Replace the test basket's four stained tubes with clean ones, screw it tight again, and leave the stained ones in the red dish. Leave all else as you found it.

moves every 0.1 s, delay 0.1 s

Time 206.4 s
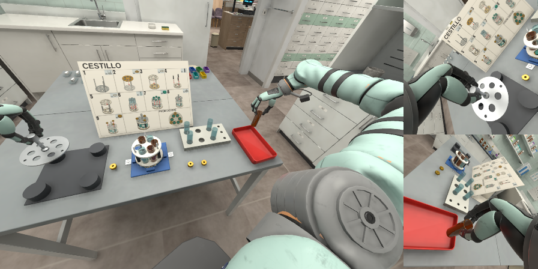C545 R570590373499600499401499515019t512522604i520554606m505555605e606533302 L399574312500600500511500401011t514474604i520450606m505450605e383518217

R500510499
hold
R500498498
hold
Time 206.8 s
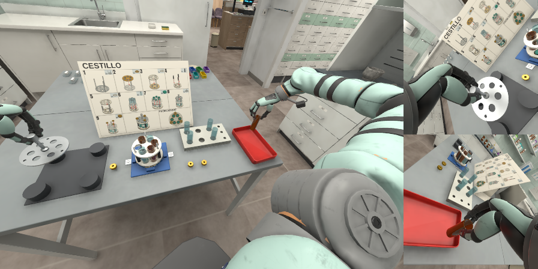C545 R571594374500600500401500515019t512522604i520554606m505555605e605534303 L399574312500600500511500401011t514474604i520450606m505450605e383518217

Lt500490497i498507498
hold
R499497498t502508498
R498497498
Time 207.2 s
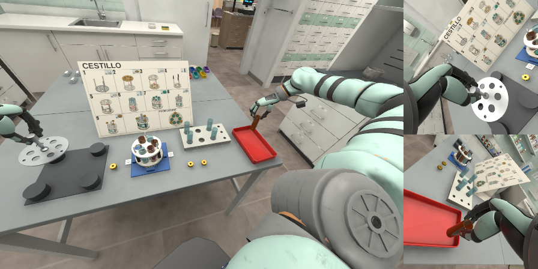C545 R571594374500600500401500515019t512522604i520554606m505555605e605534303 L399574312500600500511500401011t513474604i520450606m505450605e383518217

hold
hold
hold
R500503498500509500500
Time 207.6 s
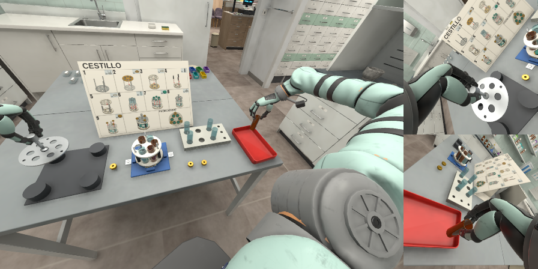C545 R570594373500600500401500514019t513522604i520554606m505555605e606534303 L399574312500600500511500401011t513474604i520450606m505450605e383518217

R500510498500518500500
R500513498501522501500
R500513498501523501500
R500511498500518500500
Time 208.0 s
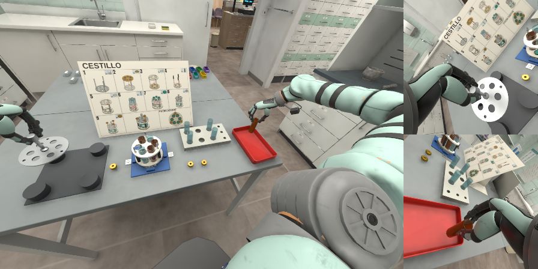C545 R570599373500600500408500540019t513522604i520554606m505555605e608535299 L399574312500600500511500401011t513474604i520450606m505450605e383518217

R500508498500510500500
R500506498501504500500
R500505498
R500503498
